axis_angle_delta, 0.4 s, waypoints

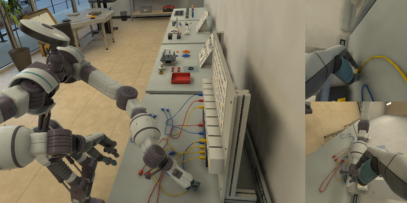R 535 -475 1143, 64 4 -76, 1 100 6, 8, tips 21 38 153, 23 79 155, 8 54 93. L 857 -352 873, 46 45 -77, -74 67 -5, 9, tips 21 -37 153, 23 -79 155, 9 -54 93. Base. Camera 837 -1181 1830, -15 85 -50, 99 14 -6

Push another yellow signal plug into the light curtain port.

right position: 0.0 0.0 0.0; gripper: 0.9; thumb: 0.0 0.0 0.0; index: 0.0 0.0 0.0; middle: 0.0 0.0 0.0
left position: 0.0 0.0 -0.3; rotation: -0.31 -0.88 -0.36 0.2; gripper: 0.5; thumb: 0.0 -0.3 0.0; index: 0.1 0.4 0.0; middle: 0.0 0.0 -0.1
base: 0.0 0.0 0.0
